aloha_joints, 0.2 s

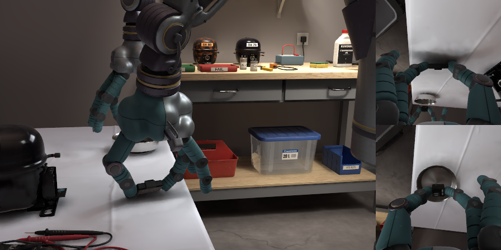R joints 39 41 -29 108 31 18 -57, 340 -719 95, 3 -2 -100, 86 -50 4, 32, tips 0 -32 232, 37 124 232, 0 29 234, -37 124 232. L joints -46 96 -21 52 35 48 170, 586 -457 30, -18 -27 -95, 87 -50 -2, 54, tips 0 42 231, 37 -123 233, 0 -40 234, -37 -124 232. Torso joints 230. Camera 1230 107 359, -79 -57 -23, -58 81 1
[-0.797, 1.684, -0.374, 0.902, 0.620, 0.838, 2.972, 0.27, 0.000, 0.042, 0.231, 0.037, -0.123, 0.233, 0.000, -0.040, 0.234, -0.037, -0.124, 0.232, 0.679, 0.712, -0.507, 1.880, 0.546, 0.310, -0.995, 0.16, 0.000, -0.032, 0.232, 0.037, 0.124, 0.232, 0.000, 0.029, 0.234, -0.037, 0.124, 0.232, 0.230]

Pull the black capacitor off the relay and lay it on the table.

[-0.794, 1.693, -0.377, 0.888, 0.617, 0.850, 2.979, 0.19, 0.000, 0.031, 0.229, 0.037, -0.124, 0.232, 0.000, -0.022, 0.229, -0.037, -0.125, 0.232, 0.663, 0.720, -0.524, 1.881, 0.538, 0.299, -0.986, 0.09, 0.000, -0.020, 0.228, 0.037, 0.124, 0.232, 0.000, 0.012, 0.229, -0.037, 0.124, 0.232, 0.230]
